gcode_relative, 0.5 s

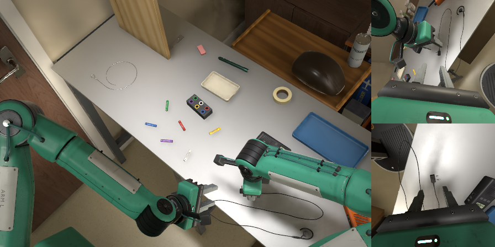R 421 -305 52, -1 0 -100, 100 -8 -1, 50. L 361 -194 152, 48 -54 -69, -72 20 -66, 35. Camera 19 -267 1149, 49 13 -86, 6 -99 -12

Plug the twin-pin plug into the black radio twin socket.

T1 G91 G1 X1.6 Y-0.8 Z-27.3 A0.1 B0.1 C0.5 S20.0
